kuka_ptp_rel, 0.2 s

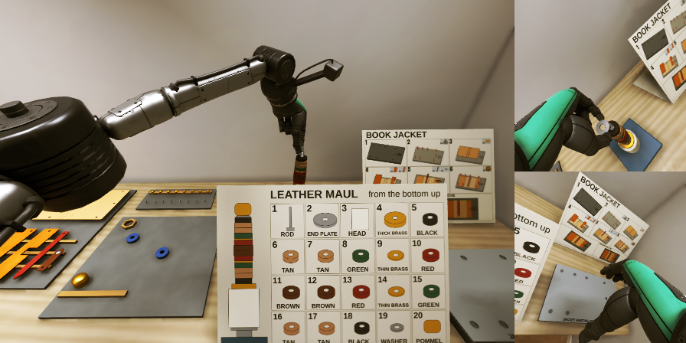R joints 88 110 -55 128 -92 78 -144, 379 -425 251, 0 0 -100, 97 -26 0, 96, tips 15 -12 123, 21 106 124, 4 106 125, -13 107 122, -28 104 102. L joints 113 7 -86 55 85 -67 37, 650 -69 267, -5 -16 -99, -96 29 0, 12, tips 15 -28 124, 15 -65 126, 7 -44 67, -10 -41 60, -21 -40 54. Torso joints 228. Base. Camera 158 6 464, 87 6 -49, 7 -100 -1

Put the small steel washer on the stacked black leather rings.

L: PTP_REL {A1 0.01, A2 -0.45, A3 0.03, A4 -0.14, A5 -0.16, A6 -0.03, A7 0.33}
L: GRIP(0.0)
